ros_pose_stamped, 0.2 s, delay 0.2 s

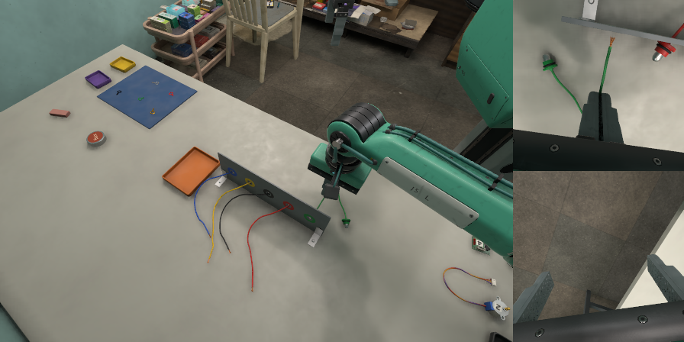R 547 -97 225, 0 0 -100, 0 100 0, 110. L 577 316 61, 0 -1 -100, 83 -55 1, 2. Camera 728 624 589, 3 -56 -82, -100 -3 -1
right_pose: {position: {x: 0.5474, y: -0.0965, z: 0.2255}, orientation: {x: 0.000, y: -1.000, z: 0.001, w: 0.001}}
right_gripper: {position: 0.1100}
left_pose: {position: {x: 0.5768, y: 0.3163, z: 0.0605}, orientation: {x: 0.881, y: 0.473, z: 0.000, w: 0.005}}
left_gripper: {position: 0.0015}

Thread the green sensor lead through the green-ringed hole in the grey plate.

right_pose: {position: {x: 0.5476, y: -0.0965, z: 0.2253}, orientation: {x: 0.000, y: -1.000, z: 0.000, w: 0.001}}
left_pose: {position: {x: 0.5869, y: 0.3278, z: 0.0599}, orientation: {x: 0.881, y: 0.473, z: 0.003, w: 0.004}}
left_gripper: {position: 0.0000}
